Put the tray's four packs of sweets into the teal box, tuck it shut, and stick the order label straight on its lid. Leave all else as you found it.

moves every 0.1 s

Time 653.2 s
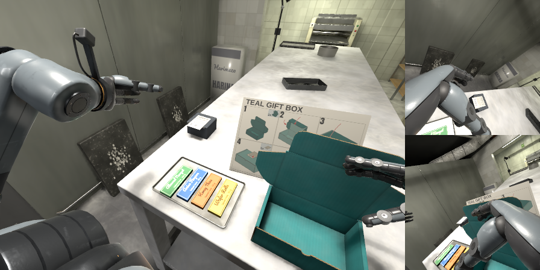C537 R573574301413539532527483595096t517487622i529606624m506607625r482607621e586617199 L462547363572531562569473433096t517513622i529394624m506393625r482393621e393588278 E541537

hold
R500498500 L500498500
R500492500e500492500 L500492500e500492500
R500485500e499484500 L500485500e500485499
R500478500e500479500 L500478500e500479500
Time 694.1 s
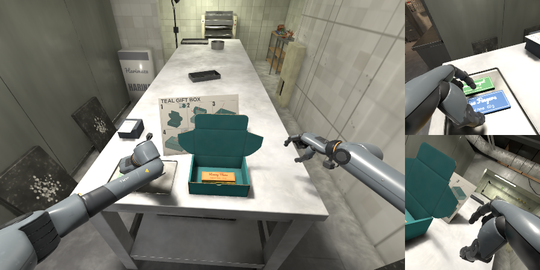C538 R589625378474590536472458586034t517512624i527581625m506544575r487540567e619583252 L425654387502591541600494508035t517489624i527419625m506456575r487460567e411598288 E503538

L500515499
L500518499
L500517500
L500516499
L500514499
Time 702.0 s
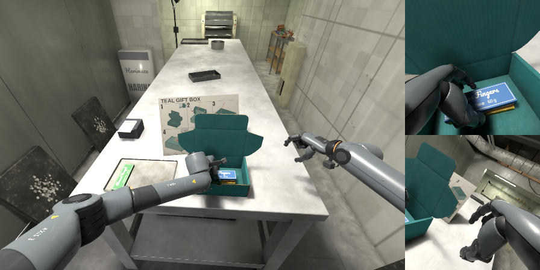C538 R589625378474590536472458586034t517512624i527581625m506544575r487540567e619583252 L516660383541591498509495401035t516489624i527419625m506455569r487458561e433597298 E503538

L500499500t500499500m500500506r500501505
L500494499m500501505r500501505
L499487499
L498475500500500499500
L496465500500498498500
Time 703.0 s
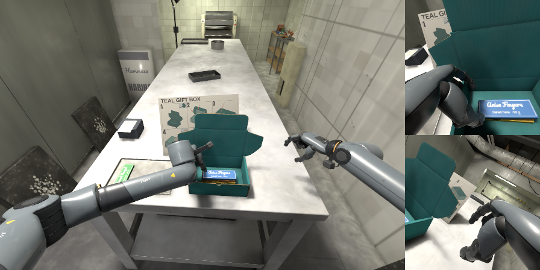C538 R589625378474590536472458586034t517512624i527581625m506544575r487540567e619583252 L495640380542590511537494407034t517488624i527419625m506456574r487460567e415593295 E503538

L440497489500475500500e469503479
L441500491499475500500e473500481
L441502494499475501500e477499482
L441505498500475501500
L440508501500475501500
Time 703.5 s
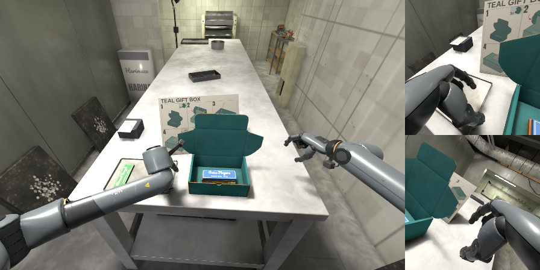C538 R589625378474590536472458586034t517512624i527581625m506544575r487540567e619583252 L463640378533590529574494433034t517488624i527419625m506456574r487460567e401594284 E503538

L440510503499475500500e490502488
L440510505499474500500e492500492
L441510506500474501500e495500494
L442511505500475501500e498502496
L442510505500475501500e499501498
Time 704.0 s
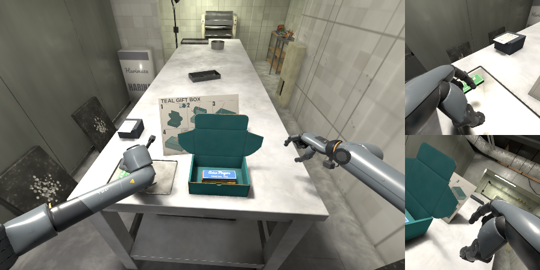C538 R589625378474590536472458586034t517512624i527581625m506544575r487540567e619583252 L431645381517590540596494474034t517488624i527419625m506456574r487460567e397595280 E503538

L443511505500475501500e502501501
L449513505500478501500
L459516504500482500500
L473516503500488500500
L486513501500494501500
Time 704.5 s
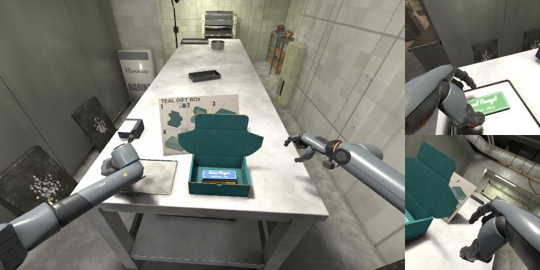C538 R589625378474590536472458586034t517512624i527581625m506544575r487540567e619583252 L408653383503590543600494507034t517488624i527419625m506456574r487460567e400597280 E503538

L495507500500498501500
hold
hold
L500500500
L500501500
L500507500
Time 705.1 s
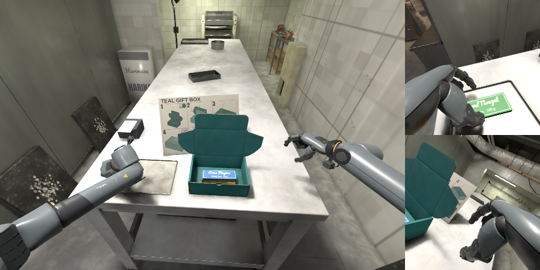C538 R589625378474590536472458586034t517512624i527581625m506544575r487540567e619583252 L408654384502590543600494507034t517488624i527419625m506456574r487460567e400597281 E503538

L500514500
L501518499
L500517499
L500516499
L500514500e503502502
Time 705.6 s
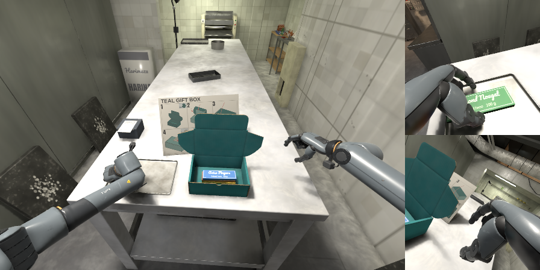C538 R589625378474590536472458586034t517512624i527581625m506544575r487540567e619583252 L408663383502590543600494507034t517488624i527419625m506456574r487460567e403600281 E503538

L500511500
L500508500
hold
hold
hold
L499500500t500498500i500503500
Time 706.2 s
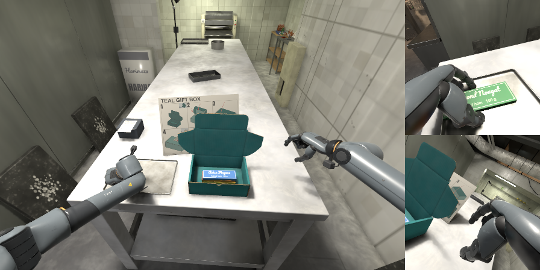C538 R589625378474590536472458586034t517512624i527581625m506544575r487540567e619583252 L408666383502590543600494507034t517488624i527419625m506456574r487460567e404600281 E503538

Lt500496500i499505500
L500500500t500496500
Lt500496500i499505500
Lt500496500i500501500
Lt501500500i500502500
Lt501494499i500507499m500500499r500500499
Lt501489498i499514497m500500497r500500497
L500499500t501485497i499516496
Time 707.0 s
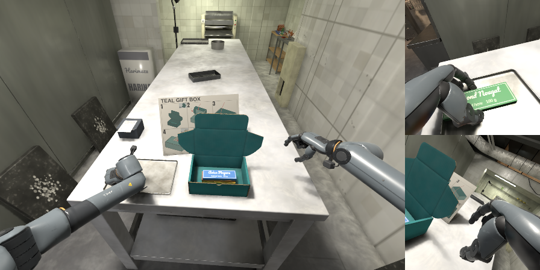C538 R589625378474590536472458586034t517512624i527581625m506544575r487540567e619583252 L408666383502590543600494507027t517484623i526425625m506456573r487460565e404600281 E503538

L500495500t501485498i499515497m500500497r500500497
L500489500t502483498i499516497m500500497r500500497
L500477500m500500497r500500497
L501466500m500500497r500500497
L507461499500503500500e487487499
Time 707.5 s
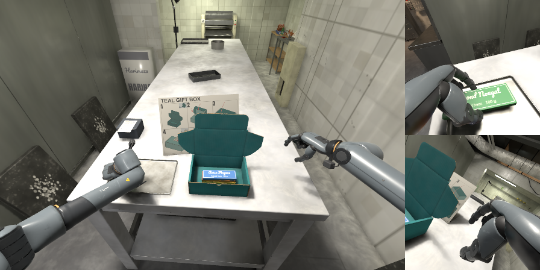C538 R589625378474590536472458586034t517512624i527581625m506544575r487540567e619583252 L408657383502590543600494507026t515483624i526425625m506456568r487459560e401598281 E503538

L517463498500508500500m500500497r500499497
L533472497500514500500
L546482495500519500500m500500497r500499498
L553489494500523500500e497497499
L556491494500524499500e498497501
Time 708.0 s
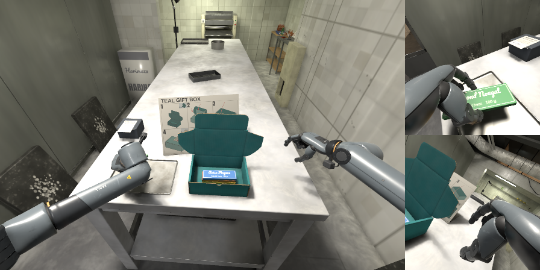C538 R589625378474590536472458586034t517512624i527581625m506544575r487540567e619583252 L427644381514590541598495479026t515483624i526425625m506456564r487458557e397595279 E503538

L558492495500525499500m500499499r500499499e502499503
L558492495500525500500e504500505
L558492495500525500500e506499507
L558493495500525499500e508499509
L558493497500525499500e511499511
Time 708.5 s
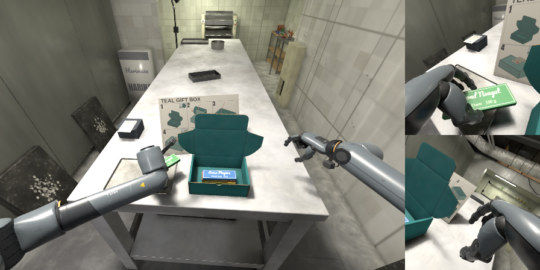C538 R589625378474590536472458586034t517512624i527581625m506544575r487540567e619583252 L459640378530590530578495438026t515483624i526425625m506455563r486457556e400594283 E503538

L558494499500525499500t504485498e514499514
L558495504500524499500e518498517
L558498507500524499500e522497520
L558499510500525499500e526496521
L558499511500524499500e529495521
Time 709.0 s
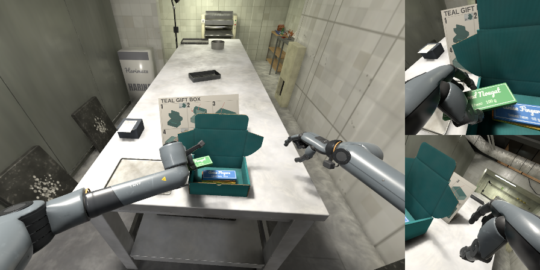C538 R589625378474590536472458586034t517512624i527581625m506544575r487540567e619583252 L488639379540590515546494412027t516483624i526425625m506455563r486457556e411593292 E503538

L555499510500523500500e531493521
L550499509500521500500e531493519
L538499508501516499500e525494513
L525499505501510499500e517495508
L511499503500505499500t503484497
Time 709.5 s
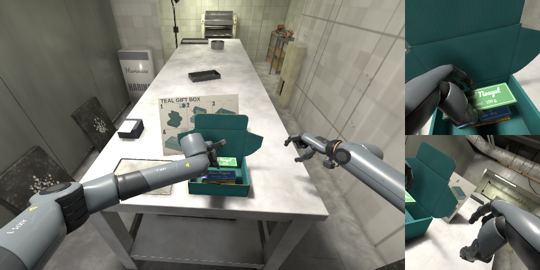C538 R589625378474590536472458586034t517512624i527581625m506544575r487540567e618583252 L515639383543590499510494401027t516484624i526425625m506455563r486457556e425590301 E503538

hold
hold
hold
L500508499
L500518499
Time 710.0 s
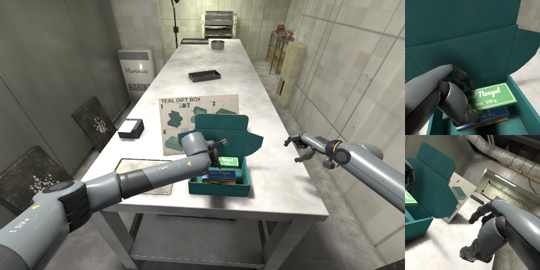C538 R589625378474590536472458586034t517512624i527581625m506544575r487540567e619583252 L516639383543590498508494401026t516483623i526425625m506455563r486457556e427590301 E503538

L500528500
L499533500
L499529499
L499521499
L500512500
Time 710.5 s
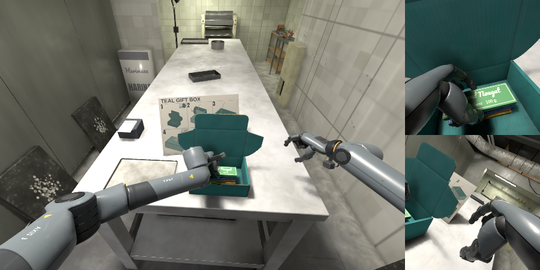C538 R589625378474590536472458586034t517512624i527581625m506544575r487540567e619583252 L516654383543590498508494401026t516483623i526425625m506455563r486457556e430596298 E503538

L500507500
L500503499
hold
L500500500
hold
hold
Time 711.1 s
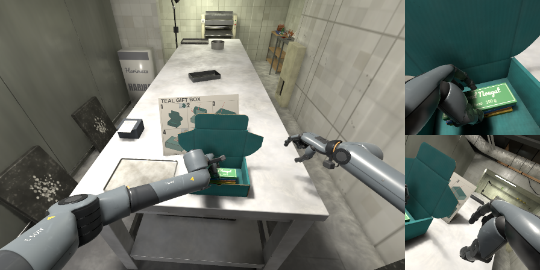C538 R589625378474590536472458586034t517512624i527581625m506544575r487540567e619583252 L516657383543590498508494401026t516483623i526425625m506455563r486457556e431597298 E503538

Lt502488499i499512498
Lt501496500i500504500
Lt500501500i500499500
Lt500501500i500499500
Lt500502500i500499500
Lt500502500i500498500
Lt500504500i500495500m500500502r500501502
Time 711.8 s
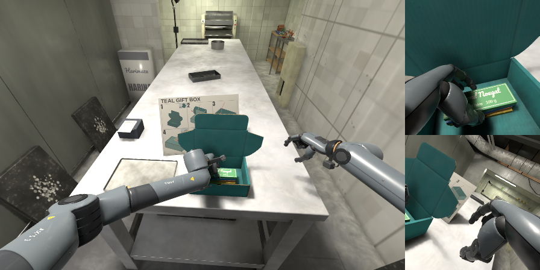C538 R589625378474590536472458586034t517512624i527581625m506544575r487540567e619583252 L516657383543590498508494401031t516487624i526422625m506455564r486457556e431597298 E503538

Li500496500m500501506r500501505
Lt500502500m500500506r500502506
Lt501500500m500500506r500502506
R499500500 L499499500m500500506r500501505
R492503502499501501500 L499495500r500500504
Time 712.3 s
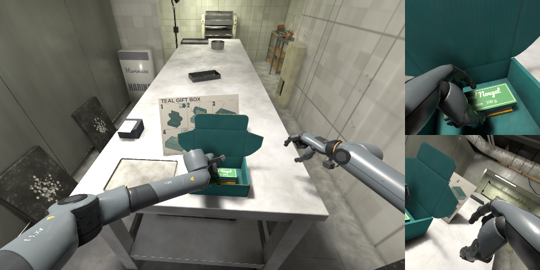C538 R589625378474590536472458586034t517512624i527581625m506544575r487540567e619583252 L516657383543590498508494401035t517489624i527419625m506456572r487460564e431597298 E503538

R484507504498503501500 L500490500501501501500e496494504
R473512509497505502500 L499485501505505503500m500500501e492490505
R466516515496507503500 L497482503509510505500
R470517523497507503500 L495483505513516509500
R480515528498505502500 L494487505517521512500
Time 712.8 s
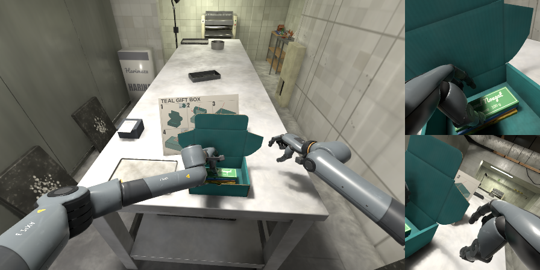C538 R575632386473591533482462591034t517512624i527581625m506544575r487540567e611592260 L514648385534594506490510401035t517489624i527419625m506456575r487460567e427592300 E503538

R491511527 L495488505520524513500
R500507520 L495491505520524513500
R503502510 L495496504518521512500
R501500503 L496502503514517509500
L497510501509511505500
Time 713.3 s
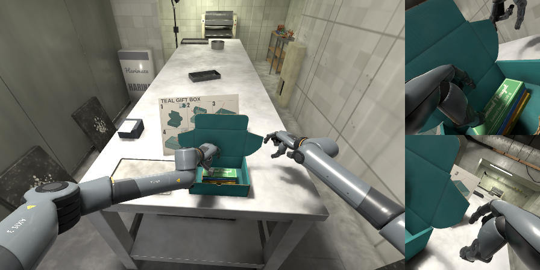C538 R574635393473591532483462591034t517512624i527581625m506544575r487540567e605593268 L511646388519594527450533420035t517489624i527419625m506456575r487460567e422589300 E503538

L498515501504505502500
L499516500501502501500
L500513500
L500509500
L500511500
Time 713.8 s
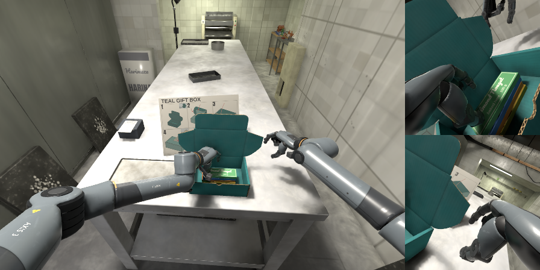C538 R574635394473591533483462591034t517512624i527581625m506544575r487540567e606594269 L511651389519594528447534422032t517486623i527419625m506456575r487460567e423592300 E503538

R501502502
Lt500503500
hold
Lt501504501
Lt501505501
hold
R500502504 L500510502t501506501
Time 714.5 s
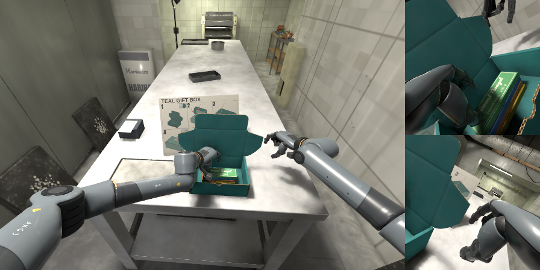C538 R574635394473591533483462591034t517512624i527581625m506544575r487540567e606594269 L511651389518594527447533422032t516486623i527419625m506456575r487460567e423591301 E503538

R501503505
Lt501507501
hold
Lt501507500
hold
Lt501507500
R497502502
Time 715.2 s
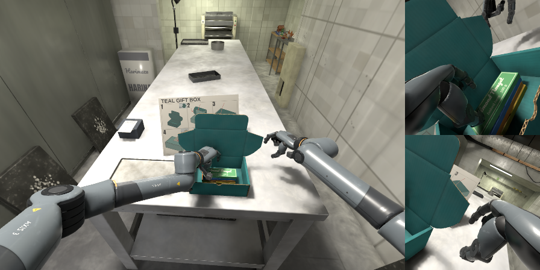C538 R574635394473591533484462591034t517512624i527581625m506544575r487540567e605593269 L511651389518594527447533422033t517487624i527419625m506456575r487460567e424591301 E503538

R492503501 Lt501508500
R487504499
R484504497
R485503492 Lt501508500
R488503487
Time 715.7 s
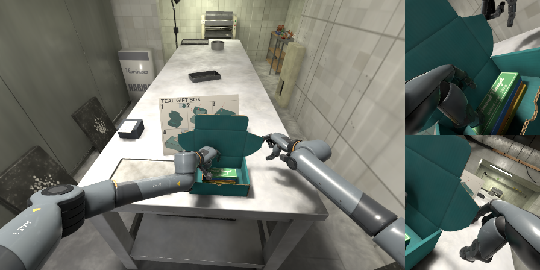C538 R568636391473591533484462591034t517512624i527581625m506544575r487540567e604597267 L511651389518594527447533422034t517488623i527419625m506456575r487460567e423591300 E503538

R489503483
R489502481
R486502481
R482501484 L498511500
R479501486i500500499 Lt502507501
